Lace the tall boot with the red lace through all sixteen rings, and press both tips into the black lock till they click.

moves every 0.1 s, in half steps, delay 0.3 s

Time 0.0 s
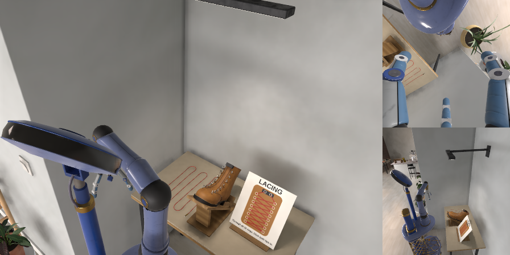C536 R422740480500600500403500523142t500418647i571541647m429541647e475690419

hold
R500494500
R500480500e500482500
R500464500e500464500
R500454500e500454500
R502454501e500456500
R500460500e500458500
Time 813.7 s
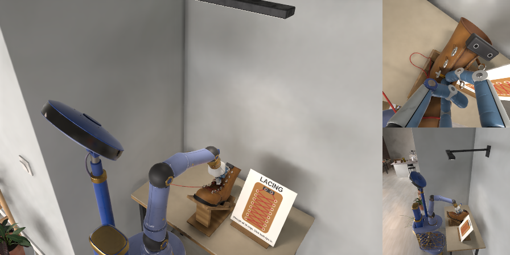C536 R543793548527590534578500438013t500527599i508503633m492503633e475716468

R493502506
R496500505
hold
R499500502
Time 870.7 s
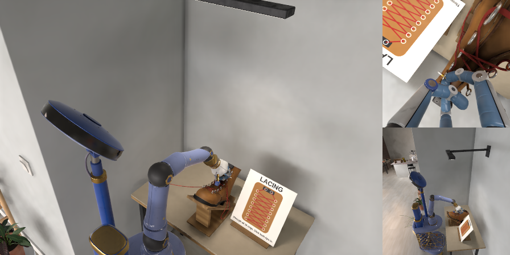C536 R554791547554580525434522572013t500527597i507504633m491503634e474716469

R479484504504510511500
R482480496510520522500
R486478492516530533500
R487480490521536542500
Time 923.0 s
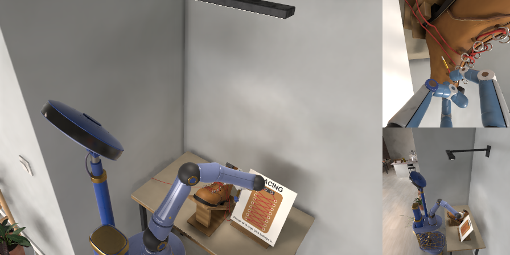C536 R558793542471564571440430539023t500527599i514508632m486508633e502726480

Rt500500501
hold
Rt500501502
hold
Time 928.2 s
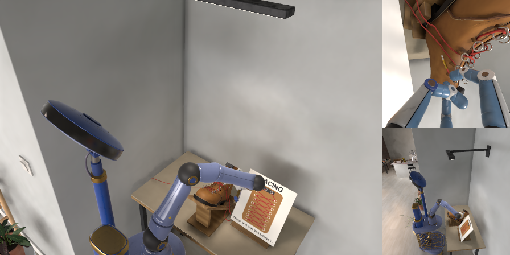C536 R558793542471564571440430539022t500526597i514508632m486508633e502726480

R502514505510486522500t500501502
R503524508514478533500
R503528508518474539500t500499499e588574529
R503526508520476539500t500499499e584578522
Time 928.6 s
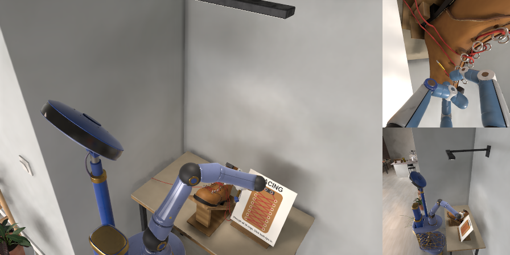C536 R558793542465561571443426535023t500527599i514508632m486508633e508729482

R500522511518480534500t500499499e569568507
R493516510511488520500t500500499e541538497
R491510509e516514494
R493504506t500501500
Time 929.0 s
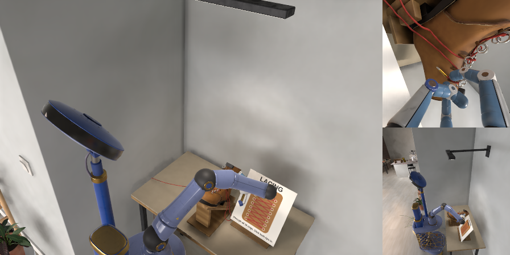C536 R558798544439540569460410517023t500527598i514508632m486508633e524744486

R497500503502500501500
R500500500t500500502
Rt500500502
hold
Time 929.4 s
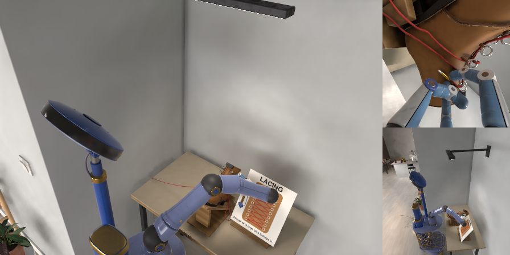C536 R557800545435534568465407513023t500527598i514508632m486508633e526745485

Rt500500498
R499500502t500499499
R497500503t500499499
R497500503t500500499
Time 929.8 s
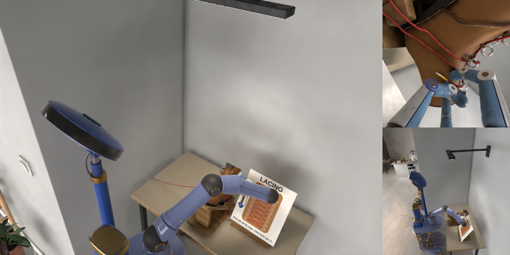C536 R557800545435534568465407512023t500527600i514508632m486508633e526745485

R497500503t500500499
R497502503
R500500500t500500501
Rt500501502
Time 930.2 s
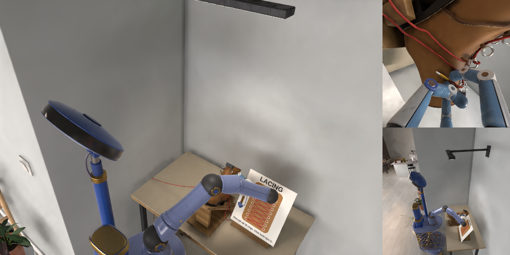C536 R556800545435534568465407512022t500527598i513507632m486508633e526745485

Rt500501502
hold
Rt500499499
hold
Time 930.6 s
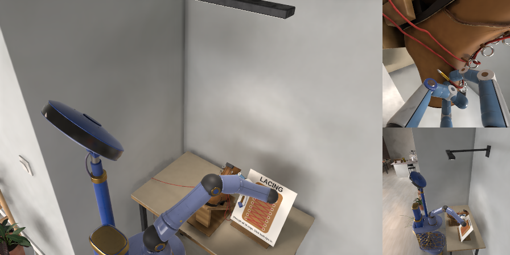C536 R556800545435534568465407512023t500527599i513507632m486508633e526745485

hold
Rt500500499
hold
hold
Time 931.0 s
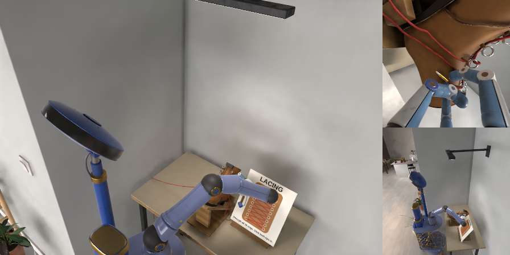C536 R556800545435534568465407512022t500527598i513507632m486508633e526745485

R503498499t500500501
R503498497500498500500
R503502497t500501502
R503506499
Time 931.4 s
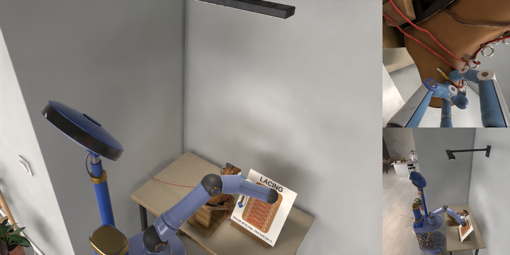C536 R557800545435534568465407512022t500527598i513507632m486508633e526745485

R500504500t500500498
R497502501t500499499
R497500503t500499499
R499500502t500499499
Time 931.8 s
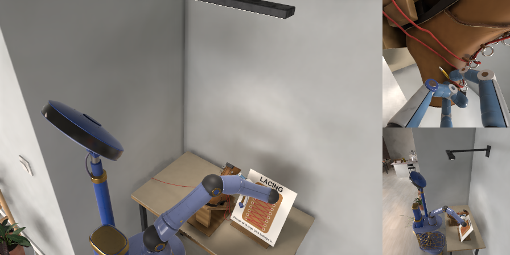C536 R557801545434534567465407512023t500528599i513507632m486508633e527746485

Rt500500499
Rt500501500
hold
Rt500501502
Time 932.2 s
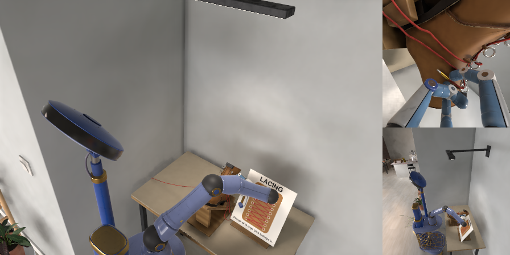C536 R557801545434534567465407512022t500527597i513507632m486508633e527746485

Rt500500502
hold
Rt500499499
R501498498
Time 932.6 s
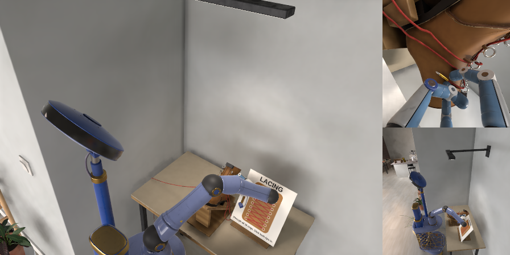C536 R557801545434534567465407512023t500528599i513507632m486508633e527746485

R503498497
R503502497t500500499
R503504499e504502491
R500504500e503498488
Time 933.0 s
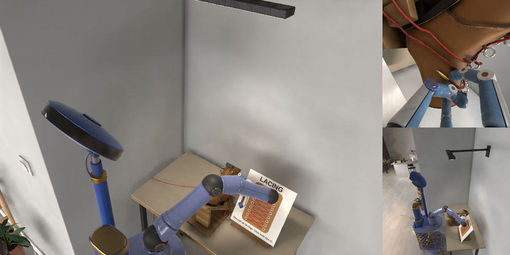C536 R557801545434534567465407512023t500527598i513507632m486508633e527746485

R497502501t500500501e502498490
R497500503
Rt500501502
hold
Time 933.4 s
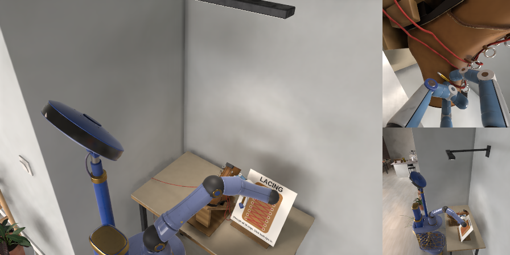C536 R557801545434534567465407512023t500527598i513507632m486508633e528746483

Rt500500498
R500500500t500499499
hold
Rt500499499
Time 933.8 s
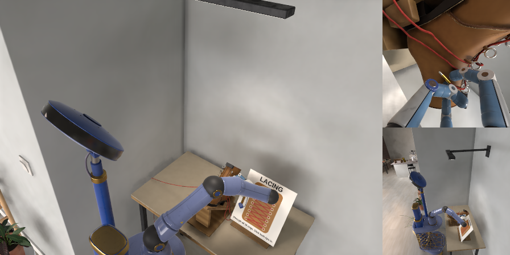C536 R557801545434534567465407512023t500528599i513507632m486508633e528746483

Rt500500499
Rt500501500
R501498498
R503498497t500501502
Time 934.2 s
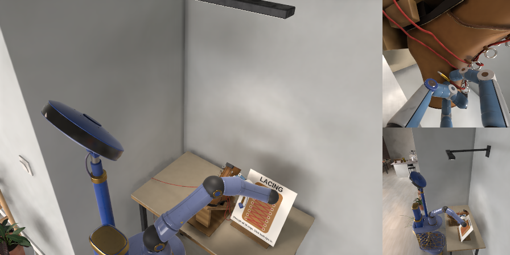C536 R557801545434534567465407512022t500527598i513507632m486508633e528746483

R503500497t500500502
hold
R499502502t500499499
R497502503t500499499
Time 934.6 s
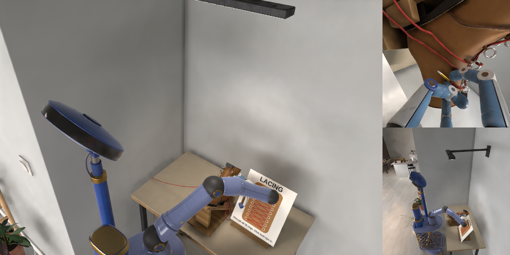C536 R557801545434534567465407512023t500528599i513507632m486508633e528747483

hold
Rt500500498
R500500500t500500499
hold
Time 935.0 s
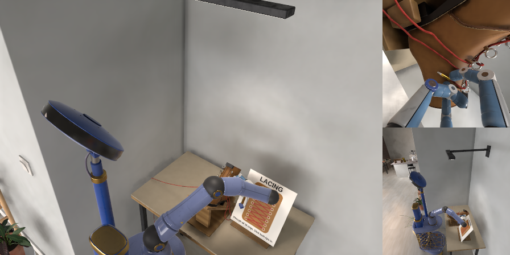C536 R557802545434534567465407512023t500527599i513507632m486508633e528747483

Rt500500501
Rt500501502
hold
hold
